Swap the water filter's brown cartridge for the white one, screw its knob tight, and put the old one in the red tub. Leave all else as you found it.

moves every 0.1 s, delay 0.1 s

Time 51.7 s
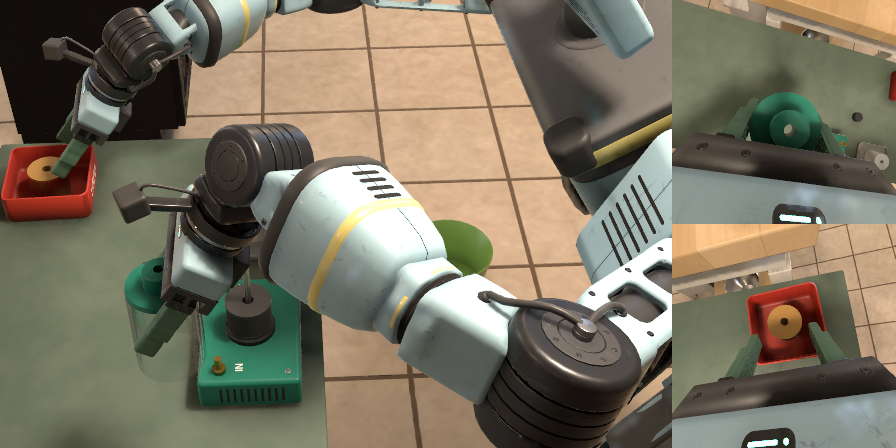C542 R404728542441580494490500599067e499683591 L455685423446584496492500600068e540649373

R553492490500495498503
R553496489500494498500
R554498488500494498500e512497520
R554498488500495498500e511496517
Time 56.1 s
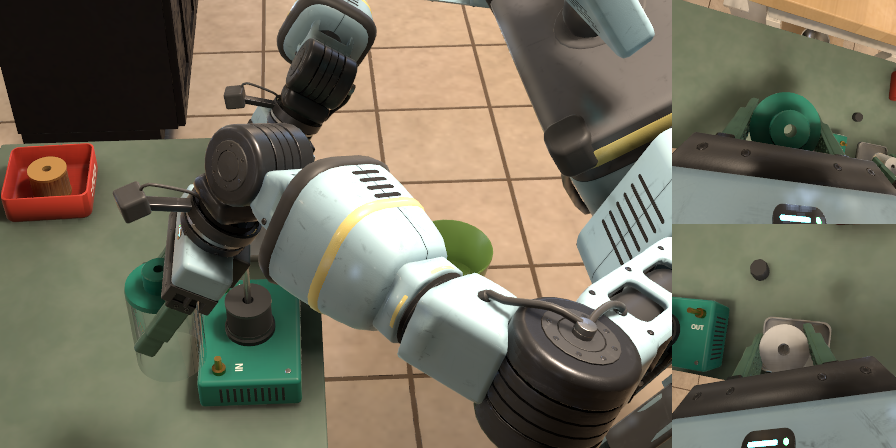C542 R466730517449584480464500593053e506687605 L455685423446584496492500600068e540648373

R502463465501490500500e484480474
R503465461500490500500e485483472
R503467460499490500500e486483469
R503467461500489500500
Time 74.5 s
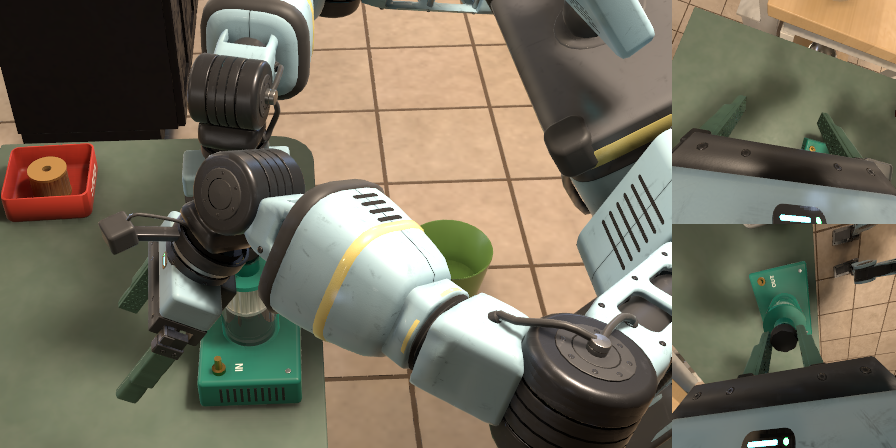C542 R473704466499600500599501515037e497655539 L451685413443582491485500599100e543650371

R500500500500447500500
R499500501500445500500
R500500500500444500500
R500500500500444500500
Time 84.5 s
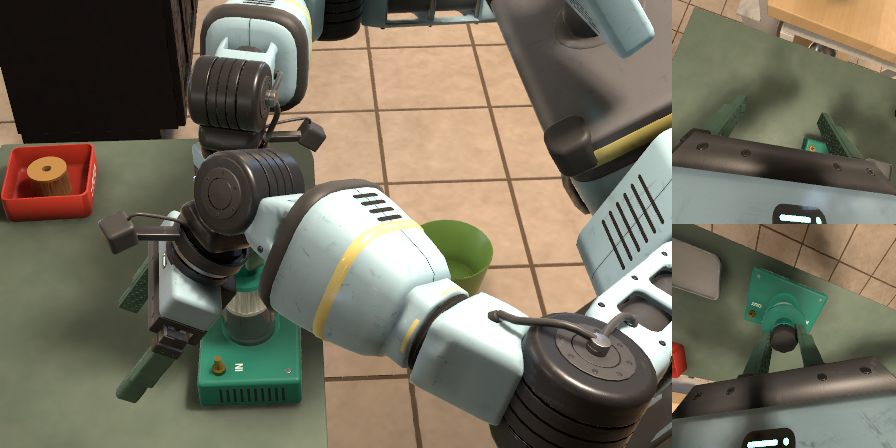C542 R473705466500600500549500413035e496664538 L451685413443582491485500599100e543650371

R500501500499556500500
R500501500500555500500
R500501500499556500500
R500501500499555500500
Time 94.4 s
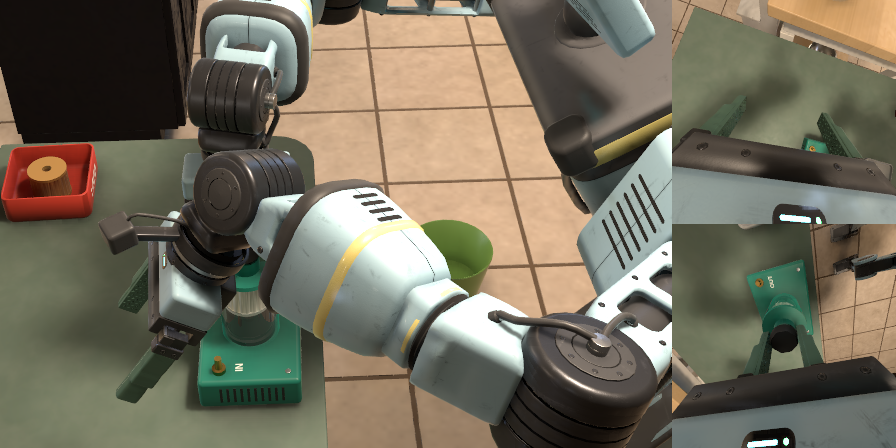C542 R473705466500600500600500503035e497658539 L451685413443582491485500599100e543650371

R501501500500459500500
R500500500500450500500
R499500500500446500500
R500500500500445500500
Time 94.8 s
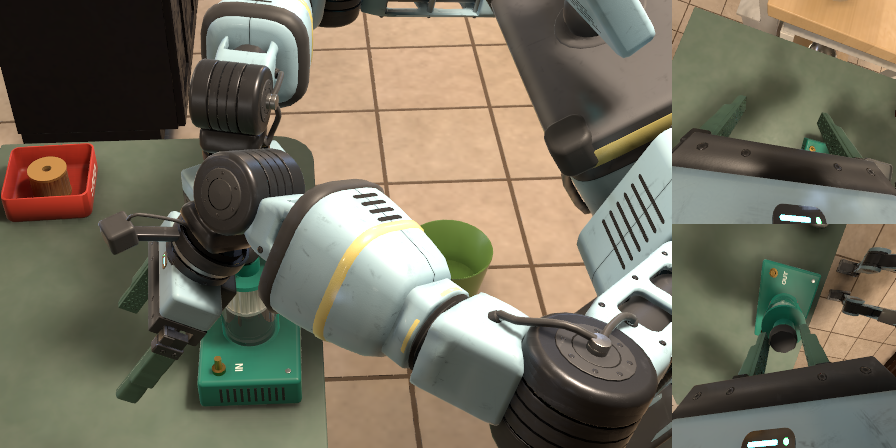C542 R473706466500600500583500556043e497659539 L451685413443582491485500599100e543650371

R500500500500445501500
R500500500500445501500
R500500500500444500500
R500500500500445500500
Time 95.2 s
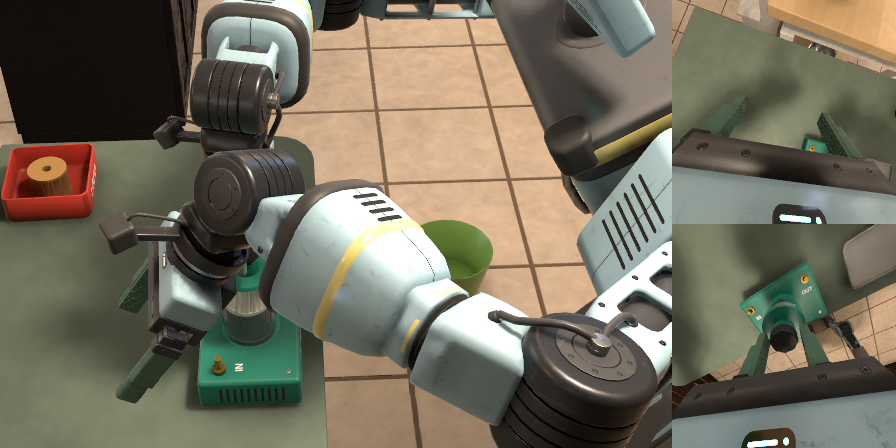C542 R473706466499600500514500599043e496660539 L451685413443582491485500599100e543650371

R500500500500445500500
R500500500501445500500
R500500500501445501500
R500500500500444500500
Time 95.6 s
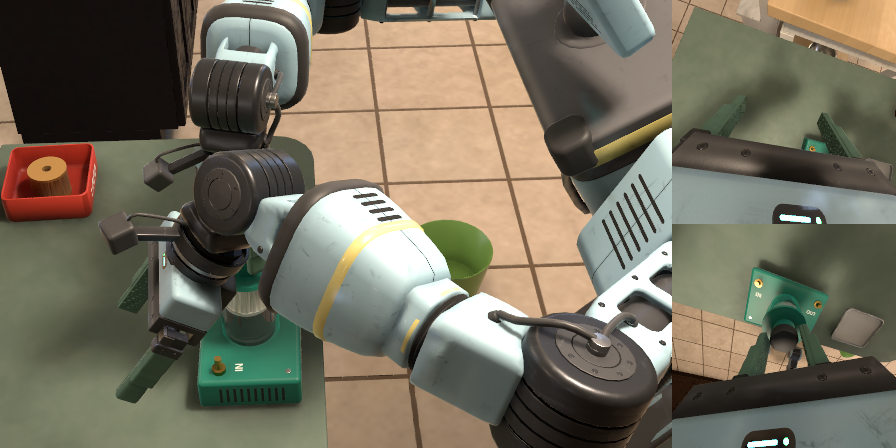C542 R473706466499600500436500577043e496662539 L451685413443582491485500599100e543650371

R500500500500444500500
R500500500500445500500
R500500500500446500500
R500500500500445500500
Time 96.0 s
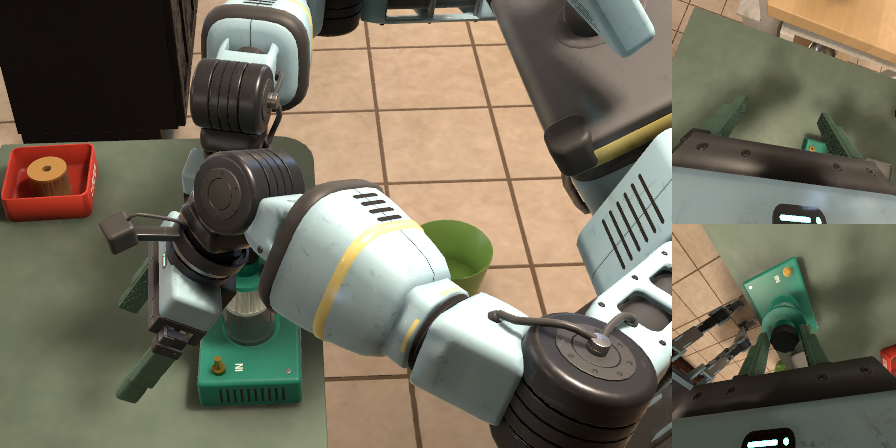C542 R473706466499600500400499504043e496663539 L451685413443582491485500599100e543650371

R500500500500445500500
R500500500500444500500
R500500500500444500500
R500500500501445501500
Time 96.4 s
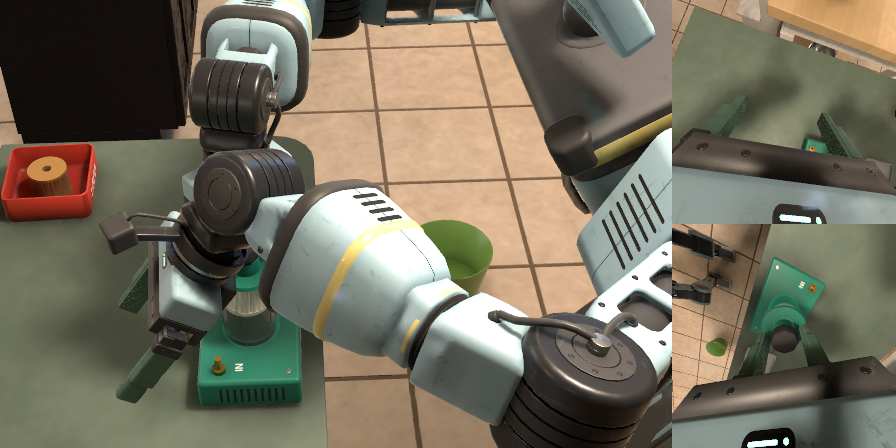C542 R473706466500600499430499428043e496663539 L451685413443582491485500599100e543650371

R500500500501445501500
R500500499500445500500
R500500500500445500500
R500500500501448500484
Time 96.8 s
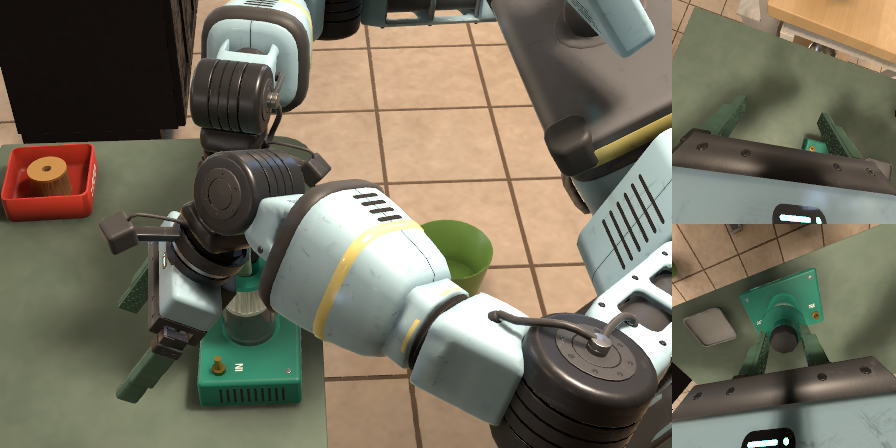C542 R473706466499600500505500400043e496664539 L451685413443582491485500599100e543650371

R500500500501469500500
R500500500500492500500
R500500499500510500500
R500500499500523500500
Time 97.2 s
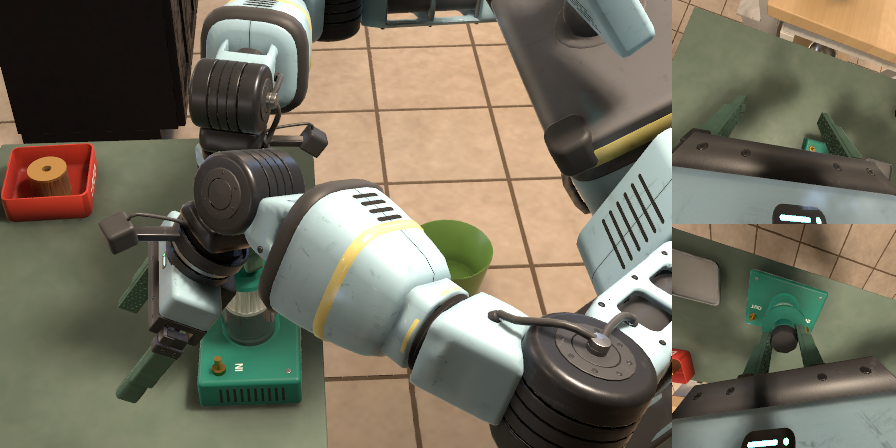C542 R473706466499600500551500414035e496664539 L451685413443582491485500599100e543650371

R500500499499537500500
R500500499499549500490
R500500500499555500500
R500500500499555500500
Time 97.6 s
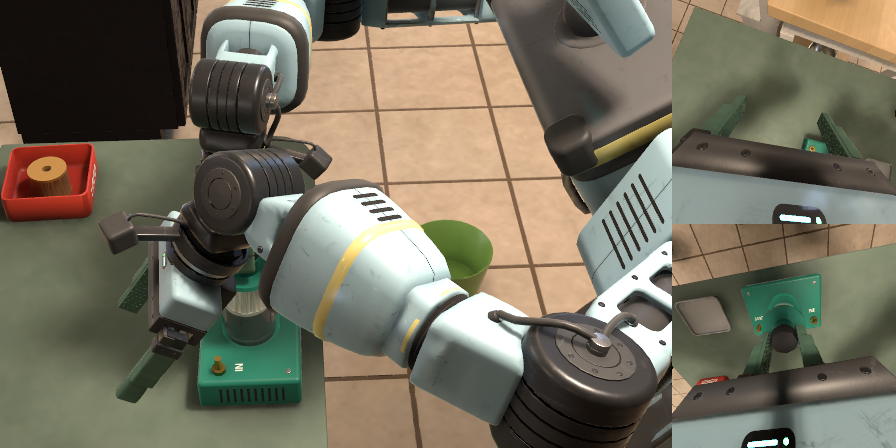C542 R473706466500600500501500400035e496664538 L451685413443582491485500599100e543650371

R500500500499555500500
R500500500499555500500
R500500500499556500500
R500500500499555500500
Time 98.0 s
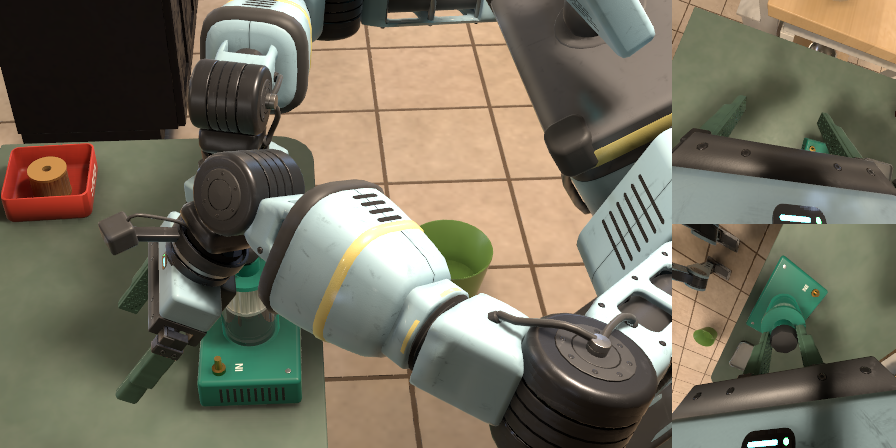C542 R473706466500600500434500425035e496664538 L451685413443582491485500599100e543650371

R500501500499555501500
R500501500499555501500
R500501500499555501500e500495503
R501501500500555500500
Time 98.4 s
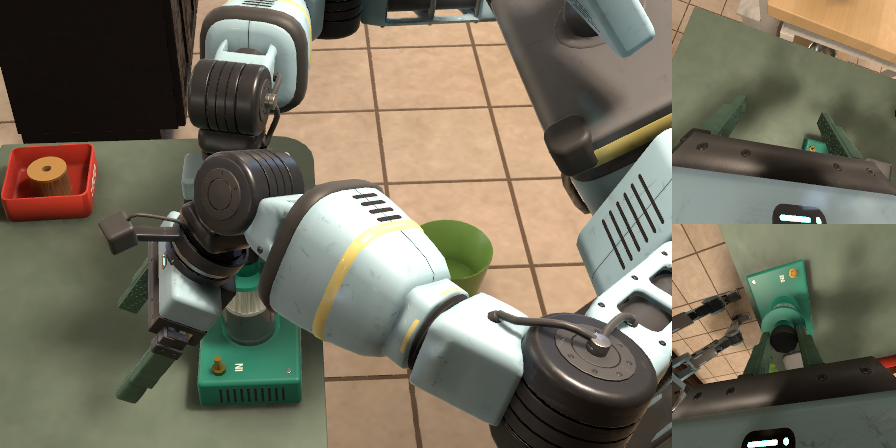C542 R473706466500600500400500509035e496663538 L451685413443582491485500599100e543650371

R501501500500556500500
R501501500500555500500
R501501500500555500500
R501501500500556500500
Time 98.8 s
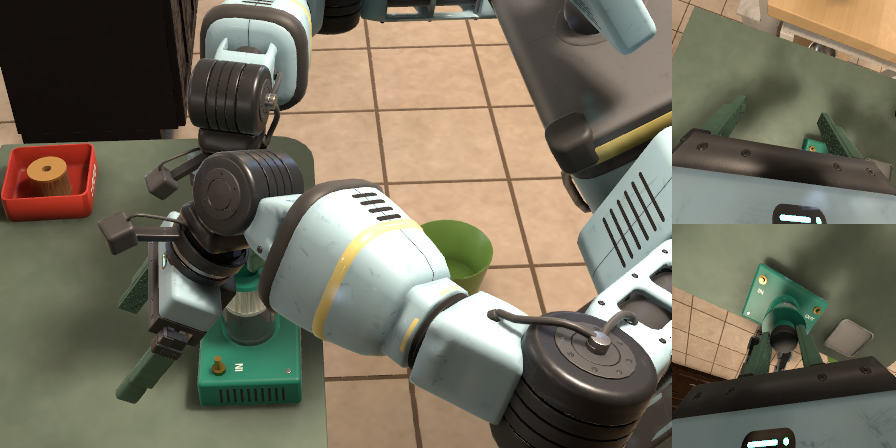C542 R473706466499600500439500579035e496661539 L451685413443582491485500599100e543649371

R501501500500555500500
R501501500500554500500
R501501500500549500500
R501501500500544500500
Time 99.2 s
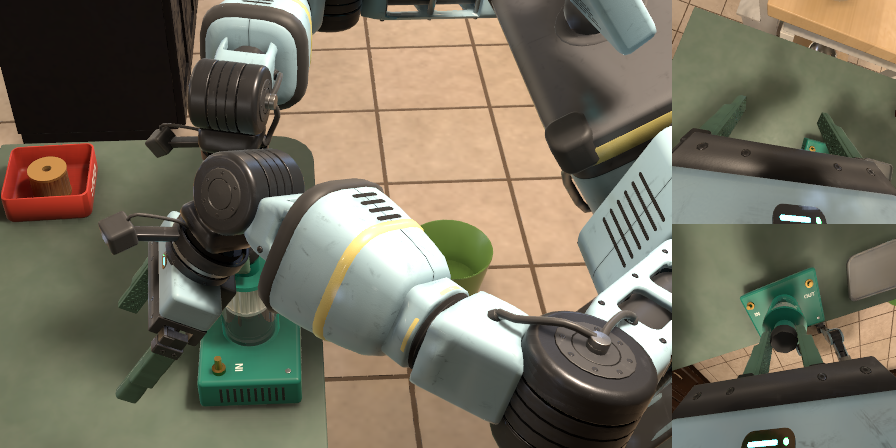C542 R473706466499600500518500598035e496661539 L451685413443582491485500599100e543649371

R501501500500538500500
R500501500500534500500
R500501500500528500500
R500501500500523500500
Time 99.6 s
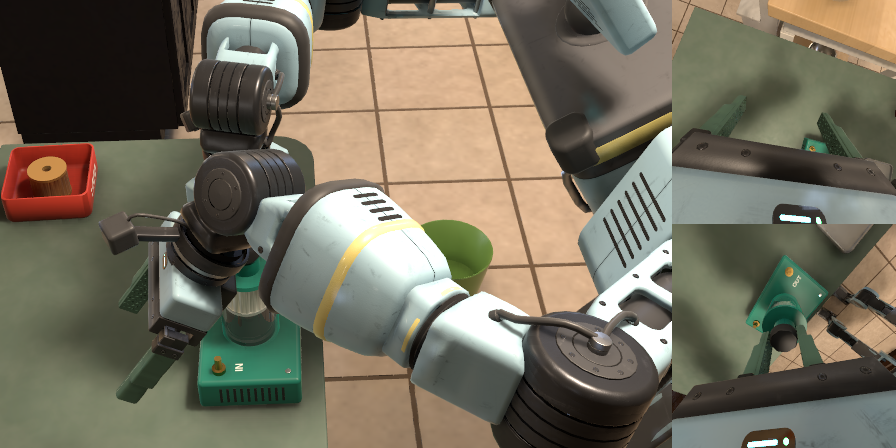C542 R473706466499600500564500577035e496660539 L451685413443582491485500599100e543649371

R500501501500515500500
hold
hold
R500500500500500500500
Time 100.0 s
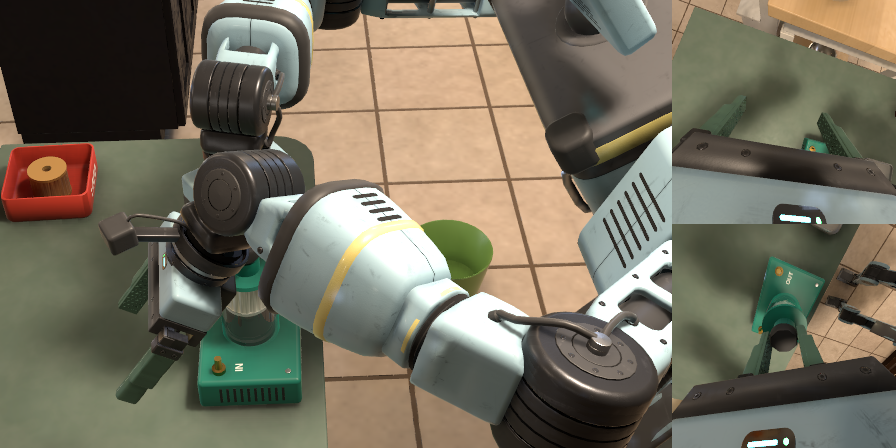C542 R473706466499600500581501558035e496660539 L451685413443582491485500599100e543649371

hold
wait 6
R500500500500500500517
hold
hold
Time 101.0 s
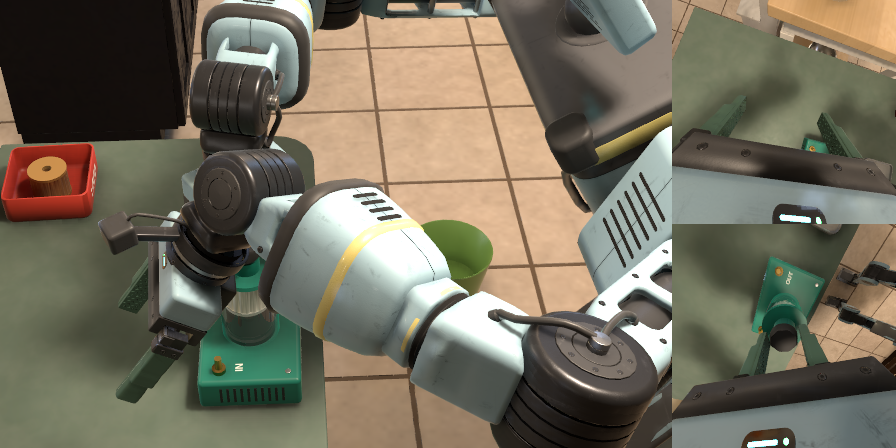C542 R473706466499600500581501558049e497660539 L451685413443582491485500599100e543649371

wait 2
R500498500499499501500
R499494500499498502506
R498486501498496505500
R498479501496492508508
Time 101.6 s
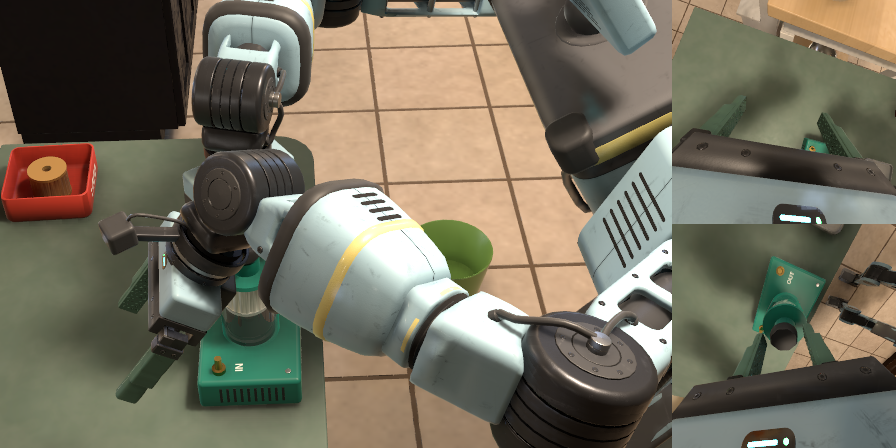C542 R473705466498600499580502559056e496659539 L451685413443582491485500599100e543649371

R499474504495489511500
R502473508495488512508
R504477514495488511500
R506482519495488511508
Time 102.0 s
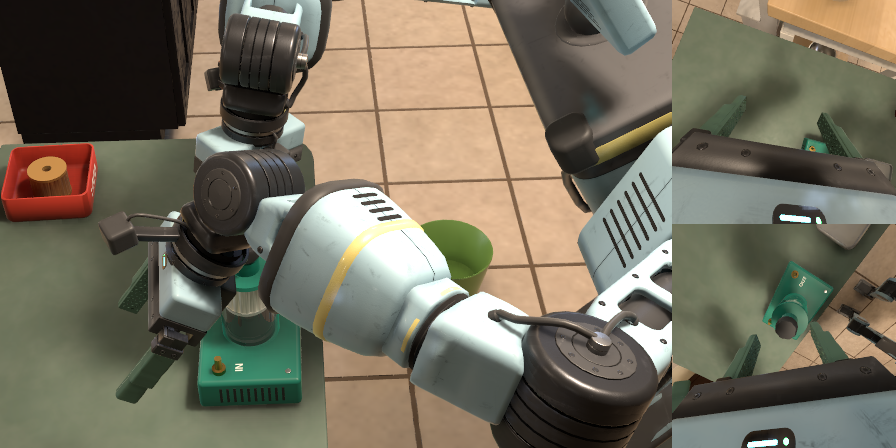C542 R473694467483598492569518570072e496653547 L451685413443582491485500599100e543649371

R506485522495488512500
R507486523495487511508
R508488522495488510500
R508488522495489511500
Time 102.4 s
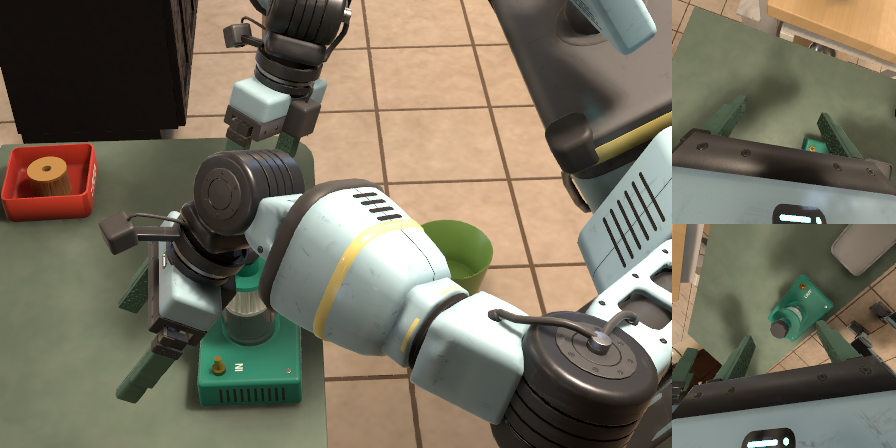C542 R476687476469593480551534579088e496650563 L451685413443582491485500599100e543649371

R506490517496491509500
R504493511498494505500
R502496506499497502500
R501499502500499501503
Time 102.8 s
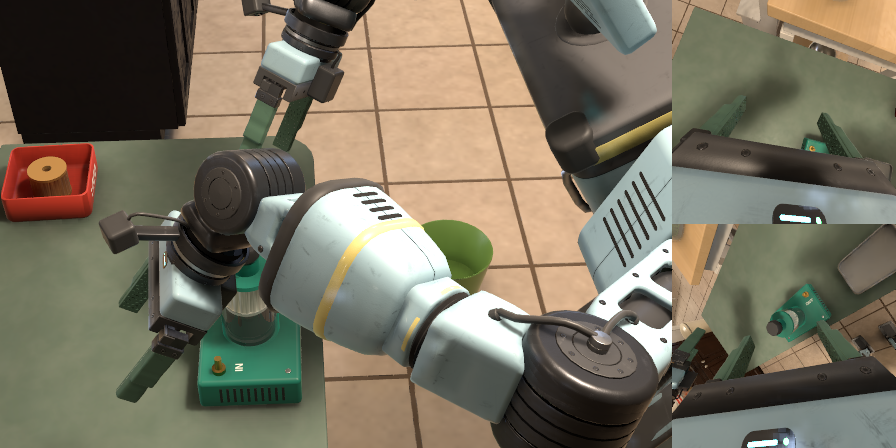C542 R479683484460587470534545583088e497650576 L451685413443582491485500599100e543649371

hold
hold
hold
hold
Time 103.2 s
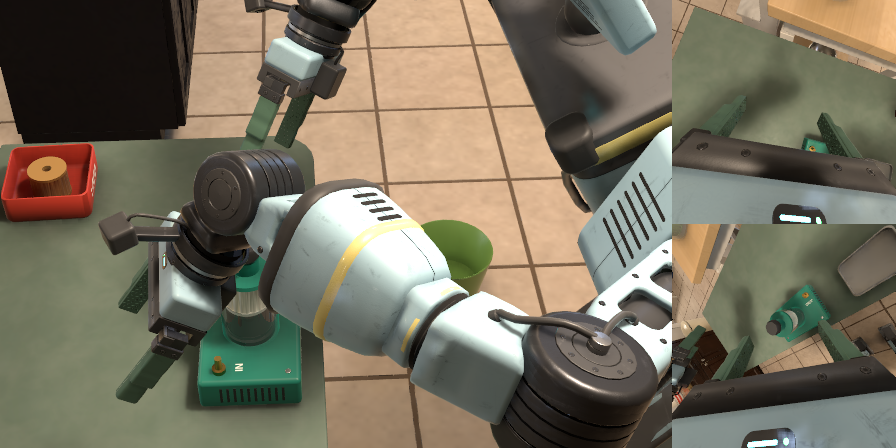C542 R479682484460586469533545583091e498650577 L451685413443582491485500599100e543649371

hold
hold
hold
hold
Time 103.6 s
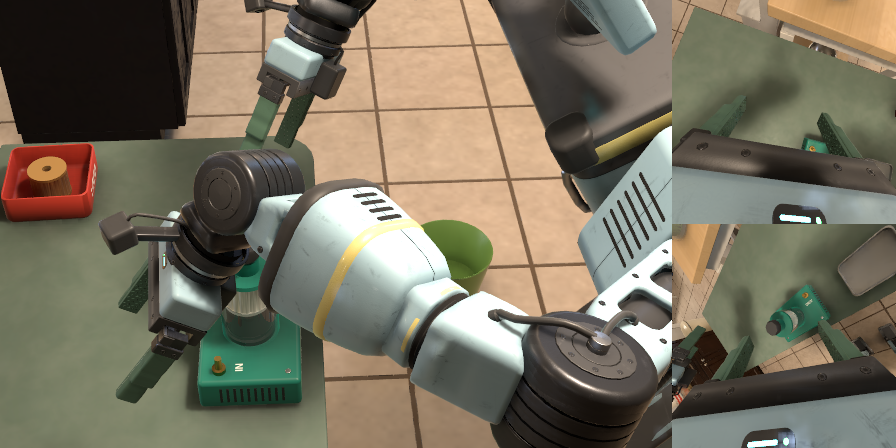C542 R479682484460586469533545583091e498650577 L451685413443582491485500599100e543649371

hold
hold
hold
hold
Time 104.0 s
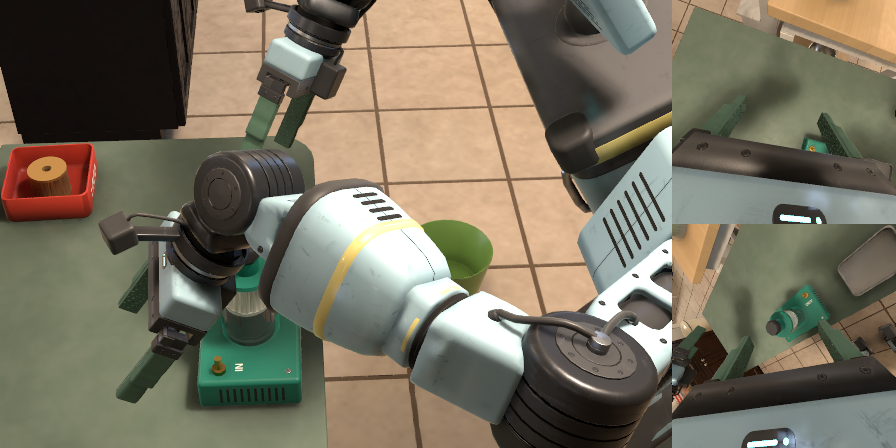C542 R479682484460586469533545583091e498650577 L451685413443582491485500599100e543649371

done
